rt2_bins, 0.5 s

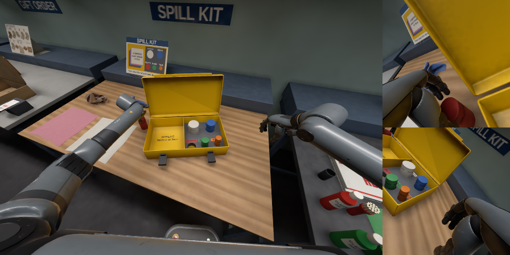R 516 -331 212, 0 -1 -100, 94 34 0, 44, tips 17 16 124, 26 77 125, 6 77 125, -13 40 66. L 716 363 94, -1 0 -100, -94 -34 1, 54, tips 17 -11 123, 27 -82 125, 6 -82 125, -13 -40 67. Base. Head 3 48. Camera 129 4 669, 67 3 -74, 5 -100 0

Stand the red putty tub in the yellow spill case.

0 128 128 128 128 128 128 137 128 128 128 128 128 128 128 128 128 128 128 128 128 129 120 128 128 128 118 128 126 128 128 130 128 128 130 128 128 128 128 128 128 128 128 128
